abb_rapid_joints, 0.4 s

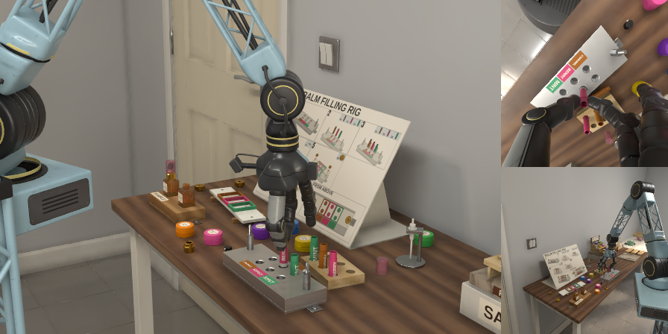R joints 62 26 8 124 -3 29 -72, 373 -430 895, 4 1 -100, 94 34 4, 9, tips 0 -18 175, 30 99 175, 0 14 177, -30 94 176. Torso joints 482. Base. Camera -731 -1222 1452, 75 59 -30, 62 -79 0
MoveAbsJ [62.1,26.5,8.2,123.9,-3.0,28.8,-72.0], vmax, fine, tool0;
g_MoveTo 8.7;
Set_thumb [0.0,-18.1,175.4];
Set_index [30.3,99.4,174.8];
Set_middle [0.0,13.9,177.0];
Set_ring [-30.3,94.1,176.0];
Set_torso [481.6];
Set_base [0.0,0.0,0.0];

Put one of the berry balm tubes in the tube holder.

MoveAbsJ [61.7,28.4,7.9,124.1,-3.3,26.7,-71.7], vmax, fine, tool0;
g_MoveTo 0.0;
Set_thumb [0.0,-9.9,171.9];
Set_index [30.3,99.0,175.0];
Set_middle [0.0,1.3,171.9];
Set_ring [-30.3,94.2,175.9];
